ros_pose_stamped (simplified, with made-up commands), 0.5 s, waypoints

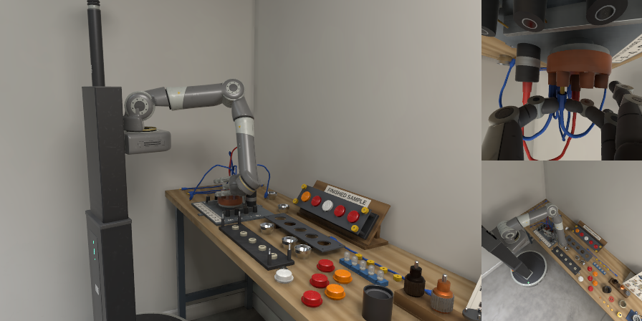R 465 -123 111, 40 86 -31, -91 42 0, 7, tips 0 -16 156, 30 94 176, 0 14 159, -30 94 176. Base. Camera -526 -1517 558, 58 80 -18, 81 -59 1
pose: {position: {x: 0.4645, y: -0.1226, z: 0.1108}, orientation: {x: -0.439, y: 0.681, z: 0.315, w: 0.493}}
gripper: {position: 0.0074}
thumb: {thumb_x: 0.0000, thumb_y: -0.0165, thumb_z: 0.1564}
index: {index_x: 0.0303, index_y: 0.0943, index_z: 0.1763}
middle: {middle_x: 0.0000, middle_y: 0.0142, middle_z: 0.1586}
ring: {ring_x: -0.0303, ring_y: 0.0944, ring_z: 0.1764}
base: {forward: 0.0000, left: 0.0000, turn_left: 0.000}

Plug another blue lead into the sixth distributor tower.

pose: {position: {x: 0.4593, y: -0.1337, z: 0.1053}, orientation: {x: -0.438, y: 0.682, z: 0.315, w: 0.493}}
gripper: {position: 0.0000}
thumb: {thumb_x: 0.0000, thumb_y: 0.0007, thumb_z: 0.1461}
index: {index_x: 0.0303, index_y: 0.0940, index_z: 0.1764}
middle: {middle_x: 0.0000, middle_y: -0.0149, middle_z: 0.1394}
ring: {ring_x: -0.0303, ring_y: 0.0941, ring_z: 0.1765}
